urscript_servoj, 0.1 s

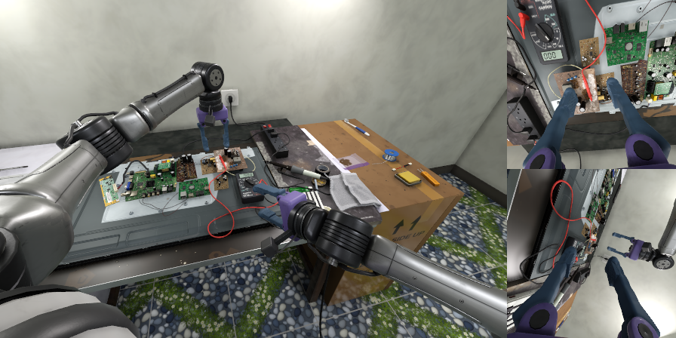R joints 64 9 -86 101 -153 35 -47, 435 210 158, 34 86 -38, 16 34 93, 50. L joints 72 49 -55 63 71 -104 60, 580 467 160, -2 -3 -100, -78 62 0, 50. Torso joints 145. Camera 114 45 528, 68 41 -61, 52 -86 0
servoj([1.1225, 0.1491, -1.5012, 1.7623, -2.6766, 0.6035, -0.8130]) # right
rq_move(128) # right
servoj([1.2607, 0.8530, -0.9554, 1.0947, 1.2448, -1.8224, 1.0469]) # left
rq_move(127) # left
set_torso([0.145])

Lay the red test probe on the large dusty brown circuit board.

halt
